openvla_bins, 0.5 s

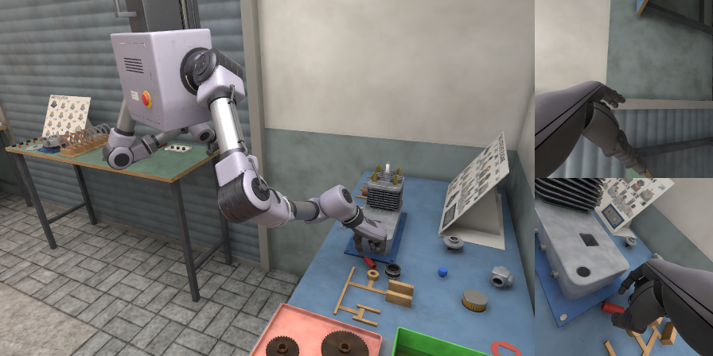R 311 223 1048, 8 90 43, 100 -9 0, 20, tips 15 22 124, 23 70 125, 5 43 75, -11 40 66, -27 38 60. L -207 -126 1586, -20 42 89, -89 30 -34, 96, tips 15 12 123, 26 -105 124, 5 -106 125, -16 -106 122, -40 -102 103. Base. Camera 707, -6 -91 -42

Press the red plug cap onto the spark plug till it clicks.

129 134 131 128 128 128 54 128 128 128 128 128 128 128 128 128 128 128 128 128 128 128 128 128 128 128 128 128 255 128 128 128 128 128 128 128 128 128 128 128 128 128 128 128 128 128 128
